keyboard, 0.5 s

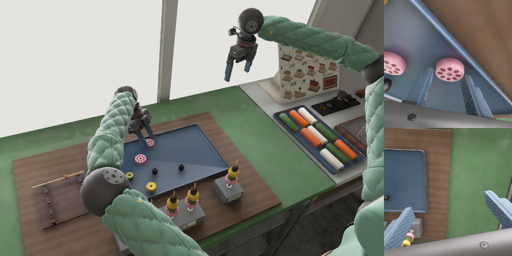R 253 612 1001, 0 100 0, 73 0 69, 110. L -71 893 872, 46 87 -21, 41 0 91, 44. Base. Camera 1809, 8 67 73, 99 -12 0

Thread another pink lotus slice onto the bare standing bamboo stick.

L> f6 x9
